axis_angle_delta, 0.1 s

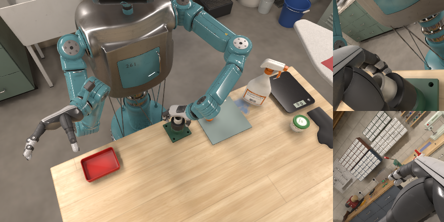R 495 -388 389, 94 -33 1, -33 -94 4, 96, tips 15 -12 123, 21 106 124, 4 106 125. L 426 36 80, 0 -1 -100, 75 66 -1, 70, tips 15 -3 124, 21 -89 125, 4 -89 125. Base. Camera 834 -241 963, -46 25 -85, 47 88 1

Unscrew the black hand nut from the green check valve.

right position: 0.0 0.0 0.0; rotation: -0.29 -0.68 0.68 0.1
left position: 0.1 0.1 0.1; rotation: 0.01 -0.01 -1.00 26.0; gripper: 6.7; thumb: 0.0 -0.2 0.0; index: 0.0 0.1 0.0; middle: 0.0 0.0 0.0
base: 0.0 0.0 0.0
